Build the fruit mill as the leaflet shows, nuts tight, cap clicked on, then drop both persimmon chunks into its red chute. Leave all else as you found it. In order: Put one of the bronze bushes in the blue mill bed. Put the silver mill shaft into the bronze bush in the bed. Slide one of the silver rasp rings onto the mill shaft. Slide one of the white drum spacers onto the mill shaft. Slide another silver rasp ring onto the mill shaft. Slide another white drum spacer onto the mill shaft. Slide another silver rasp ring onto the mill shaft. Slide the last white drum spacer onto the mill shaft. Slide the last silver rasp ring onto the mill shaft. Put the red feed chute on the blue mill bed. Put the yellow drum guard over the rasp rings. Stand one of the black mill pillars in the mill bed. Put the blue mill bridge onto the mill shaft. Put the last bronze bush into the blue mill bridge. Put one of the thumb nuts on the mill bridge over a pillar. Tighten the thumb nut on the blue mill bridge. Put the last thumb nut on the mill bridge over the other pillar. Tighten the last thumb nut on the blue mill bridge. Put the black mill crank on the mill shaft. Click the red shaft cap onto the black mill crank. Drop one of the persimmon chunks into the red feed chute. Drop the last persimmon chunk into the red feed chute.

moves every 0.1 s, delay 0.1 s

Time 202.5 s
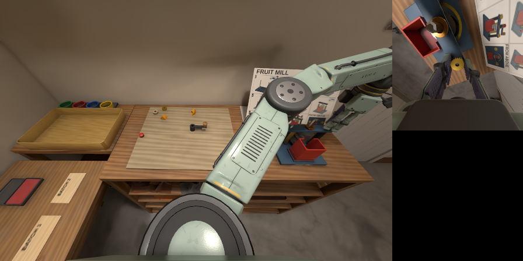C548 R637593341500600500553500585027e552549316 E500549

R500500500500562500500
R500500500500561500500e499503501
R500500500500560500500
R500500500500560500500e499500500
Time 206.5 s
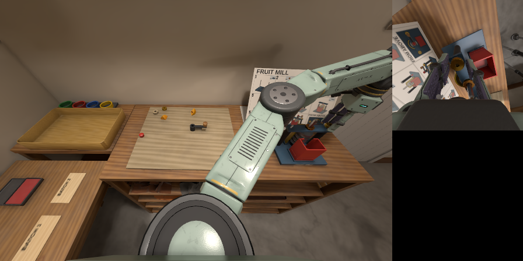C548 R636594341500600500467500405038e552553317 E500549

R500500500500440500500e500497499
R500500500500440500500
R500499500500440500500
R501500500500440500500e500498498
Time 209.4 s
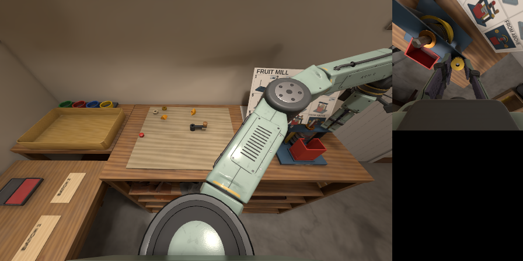C548 R636593341500600500584500554027e552550316 E500549

R500500500500561500500e500501500
R500500500500561500500
R500500500500561500500
R500500500500560500500e500502501
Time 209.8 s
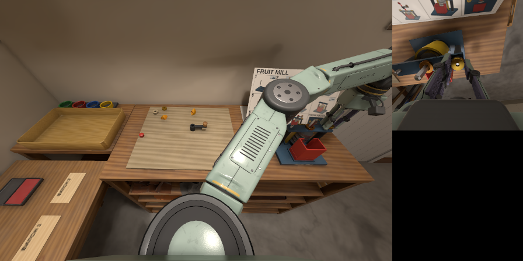C548 R636593341500600500595500470027e552550316 E500549

R500500500500561500500
R500500500500562500500
R500500500499560500500e500502500
R500500500499560500500
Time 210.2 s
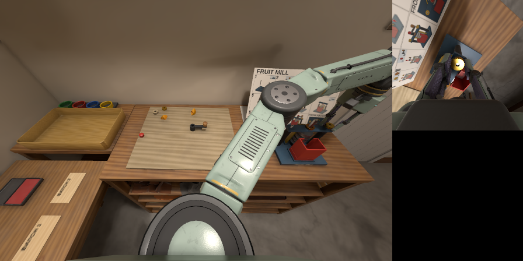C548 R636594341500600500538500407027e551552317 E500549

R500500500500561500500
R500500500500561500500e500502501
R500500500499560500500
R500500500499561500500e500499499
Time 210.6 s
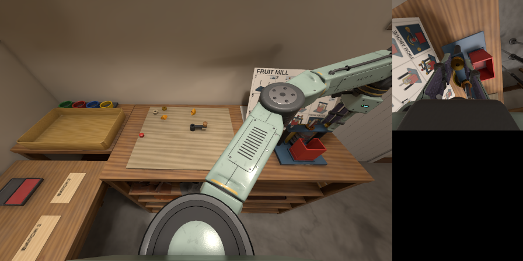C548 R636594341500600500454500411027e552553317 E500549

R500500500499561500500
R500500500500560500500
R500500500500561500500
R500500500500562500500e500501500
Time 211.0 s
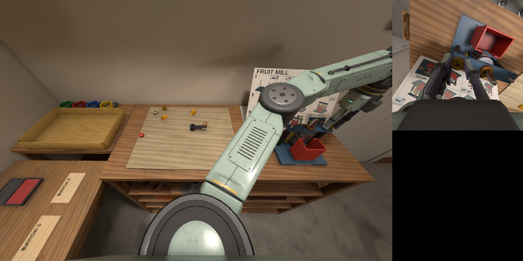C548 R636594341500600500402500478027e552553317 E500549

R500500500500561500500
R500500500500560500500
R500500500500557500511e500500500
R499500500500539500500
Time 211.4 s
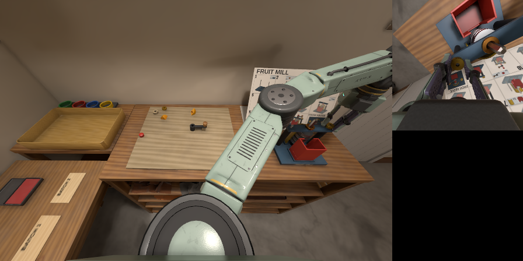C548 R636594341500600500421500561027e552554317 E500549

R499500500500519500500
hold
hold
hold
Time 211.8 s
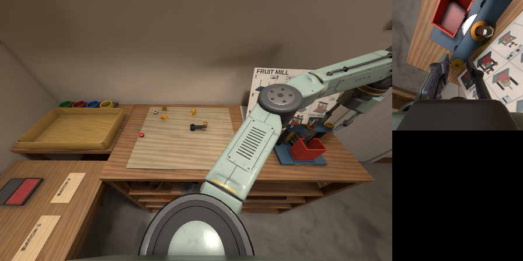C548 R636594341500600500449500586038e552554317 E500549

hold
hold
R500500500500484500500
R500500500500467500500
R500500500500452500500e501499500
